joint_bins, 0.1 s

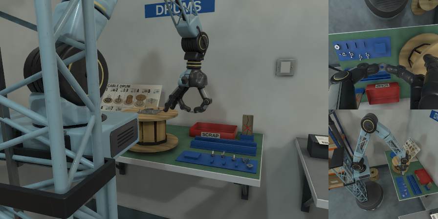R joints 16 24 -5 120 7 37 -103, 576 -182 1025, 1 4 -100, 23 97 4, 14, tips 0 -22 158, 30 108 169, 0 15 160, -30 108 169. Torso joints 565. Base. Camera -392 -372 1231, 93 30 -20, 30 -95 -1

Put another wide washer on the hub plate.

118 126 128 128 128 130 147 1 128 128 128 128 128 128 128 128 128 128 128 128 128 128 128 128
